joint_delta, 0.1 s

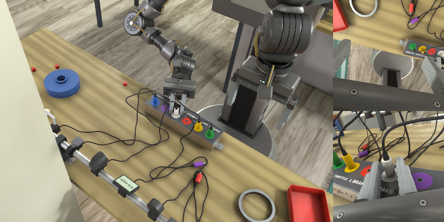R joints 31 32 -91 116 55 -28 -158, 504 -66 58, 88 47 -10, 47 -88 0, 23. L joints 128 13 -128 78 -71 42 149, 596 194 308, 0 0 -100, 0 -100 0, 110. Torso joints 704. Base. Camera 1117 290 826, -57 -36 -74, -58 81 4

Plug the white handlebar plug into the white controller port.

R499498501499501501498504 L501500501501500500501500 B500500500
